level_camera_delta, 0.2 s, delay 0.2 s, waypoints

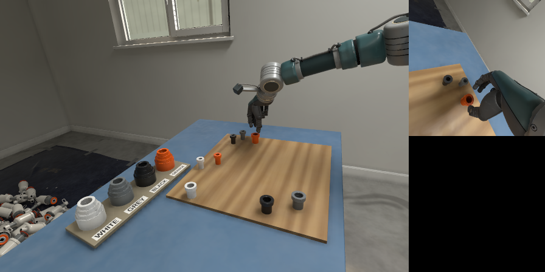R 166 329 814, 0 100 0, -12 0 99, 41, tips 15 19 125, 24 74 125, 6 75 125, -10 40 66, -22 39 59. Base. Camera 406, -3 40 92, 100 9 0

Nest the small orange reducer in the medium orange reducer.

R500520500500500500501t500499500i500501500m500500500r500500499l500500500 B499500500
